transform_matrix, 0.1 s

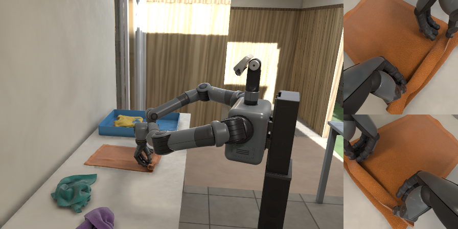R 617 -167 836, -56 -10 -82, 73 42 -54, 20, tips 17 28 124, 25 65 125, 6 65 125, -14 65 121. L 571 -3 830, -58 -12 -81, -82 11 57, 0, tips 18 -44 121, 25 -58 125, 6 -57 125, -13 -51 121. Base. Camera -96 1387 1605, 34 -89 -30, -93 -37 3
right matrix: -0.406 0.725 -0.556 0.617 0.899 0.425 -0.104 -0.167 0.161 -0.542 -0.825 0.836; gripper: 0.020; thumb: 0.017 0.028 0.124; index: 0.025 0.065 0.125; middle: 0.006 0.065 0.125; ring: -0.014 0.065 0.121
left matrix: -0.024 -0.817 -0.577 0.571 -0.987 0.112 -0.117 -0.003 0.160 0.566 -0.809 0.830; gripper: 0.000; thumb: 0.018 -0.044 0.121; index: 0.025 -0.058 0.125; middle: 0.006 -0.057 0.125; ring: -0.013 -0.051 0.121
base: 0.000 0.000 0.000

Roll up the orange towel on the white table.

right matrix: -0.412 0.744 -0.527 0.620 0.898 0.429 -0.096 -0.167 0.154 -0.513 -0.845 0.839; gripper: 0.027; thumb: 0.017 0.024 0.124; index: 0.025 0.069 0.125; middle: 0.006 0.069 0.125; ring: -0.014 0.069 0.121
left matrix: -0.024 -0.816 -0.577 0.571 -0.987 0.112 -0.117 -0.003 0.160 0.566 -0.808 0.830; thumb: 0.021 -0.069 0.108; index: 0.023 -0.038 0.116; middle: 0.006 -0.047 0.120
